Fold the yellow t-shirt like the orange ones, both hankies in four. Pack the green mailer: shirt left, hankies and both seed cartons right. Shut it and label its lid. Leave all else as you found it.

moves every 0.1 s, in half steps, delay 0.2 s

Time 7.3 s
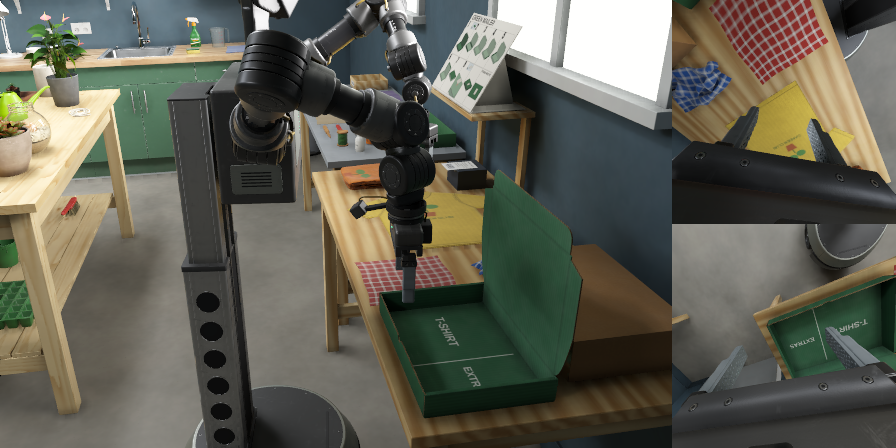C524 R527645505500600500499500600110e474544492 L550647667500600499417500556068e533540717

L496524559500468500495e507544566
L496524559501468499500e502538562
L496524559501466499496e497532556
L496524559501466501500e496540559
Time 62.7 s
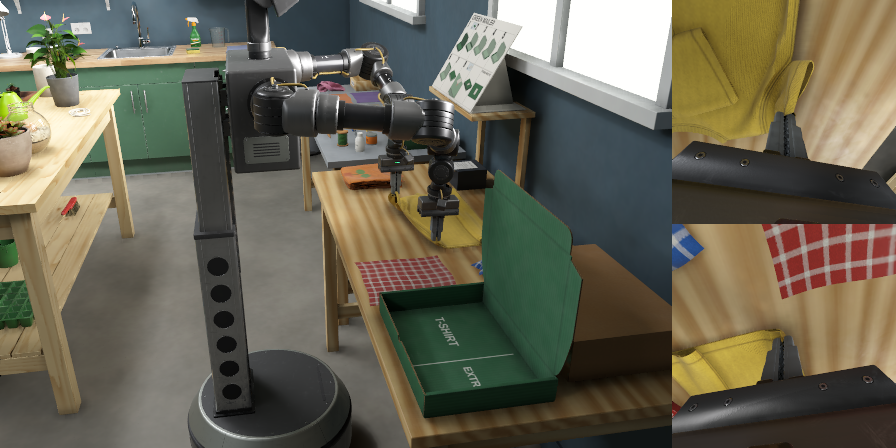C524 R568702672496600499401496484003e554601623 L547693747500600500401500485004e527592796

R514488502499500506500 L540470506
R516492502499500506500 L542474506
R518492503499500506500 L545480507
R518496503499500506500 L547488509
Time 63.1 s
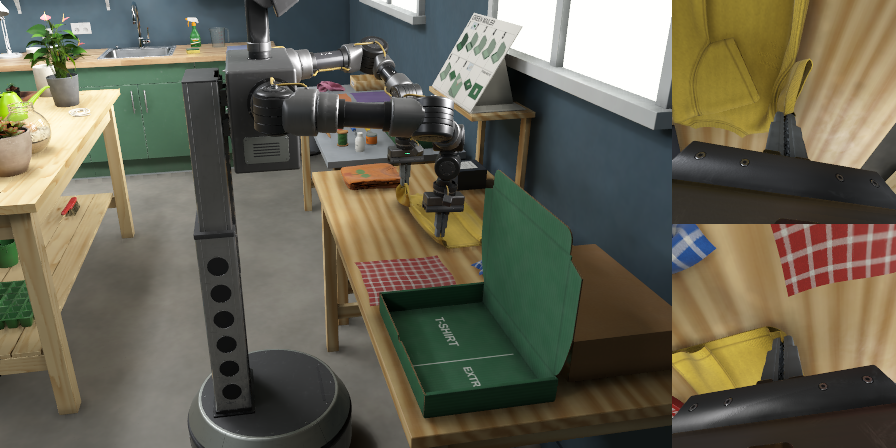C524 R571699672492600499402492484003e555599625 L555686748500600500401500485004e528587794

R516498502499500506500 L547498509
R516502502499500506500 L547508507
R516504502499500506500 L545516507
R514506502499500506500 L544522507
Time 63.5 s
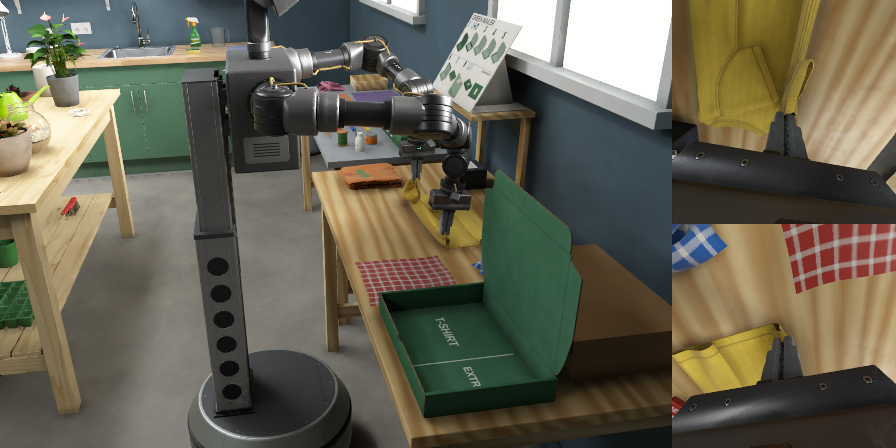C524 R575699673488599498402488485003e555599629 L564684750500600500401500485004e529587790

R514506502499500504500 L542526506
R514508502499500504500 L540530506
R514508502497500506500 L539532508
R514508502497500506500 L540532506
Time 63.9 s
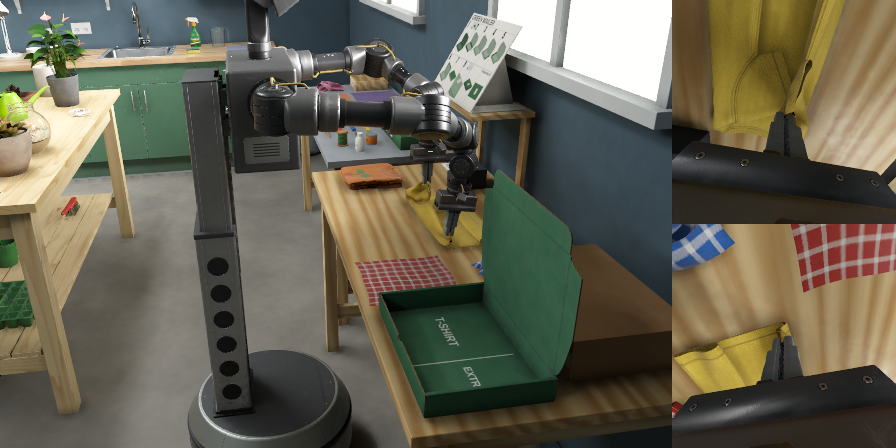C524 R578700673484599498403484484003e554601634 L573689751500600500401500485004e532592784

R514508502499500504500 L540532506
R512512500499500504500 L538534506
R512512500499500506500 L534532503
R510512502499500506500 L528530502
